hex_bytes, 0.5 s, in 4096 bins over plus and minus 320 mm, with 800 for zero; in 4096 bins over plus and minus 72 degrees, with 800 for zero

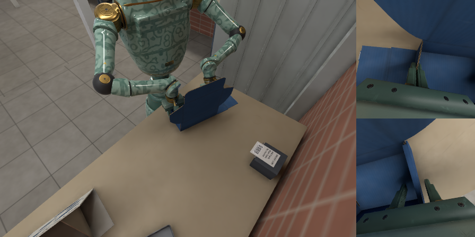R -36 784 591, 4 100 -8, -89 0 -45, 46. L 189 781 678, 19 87 -45, -92 0 -38, 2. Base. Camera 836, -2 81 58, 100 2 0

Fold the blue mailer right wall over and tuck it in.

82F8208028098AA7E6B6C802800802800800800FF6800800800
